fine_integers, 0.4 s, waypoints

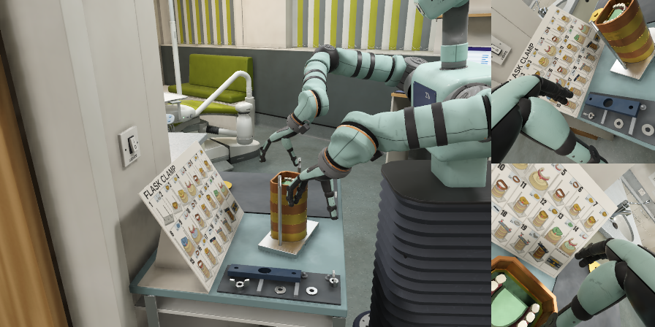R 512 52 993, 0 1 -100, 94 -35 0, 81, tips 12 -13 102, 18 93 102, 4 91 105. L 437 400 1019, 1 -1 -100, -77 64 -1, 81, tips 13 10 103, 18 -89 104, 3 -90 105. Base. Camera 500 1138 1396, 10 -93 -35, -100 -9 -4
51245,5239,99343,-25707,-17907,-124,8060,1245,-1341,10212,1778,9317,10210,377,9094,10498,43746,40014,101867,-13353,28395,-138,8060,1270,1033,10331,1780,-8906,10425,345,-8955,10524,0,0,0

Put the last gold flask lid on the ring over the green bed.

60480,-6351,97627,-24501,-19569,2,8060,1247,-1046,10357,1777,8886,10414,376,8963,10522,43784,39961,101878,-13354,28392,-125,8060,1270,1033,10331,1783,-8905,10425,347,-8955,10524,7,-20,2
